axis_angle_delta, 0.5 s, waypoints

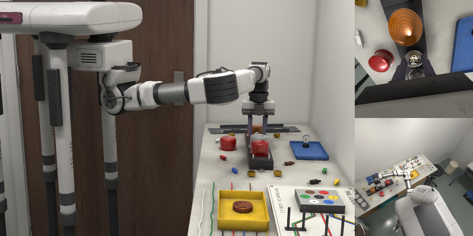R 637 278 919, 1 -1 -100, 97 26 0, 37. Base. Camera 906 -1405 1389, -31 92 -24, 95 32 0

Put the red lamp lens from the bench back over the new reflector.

position: -0.7 -0.2 3.8; rotation: -0.07 -0.25 -0.96 0.1
base: -0.1 0.0 0.0
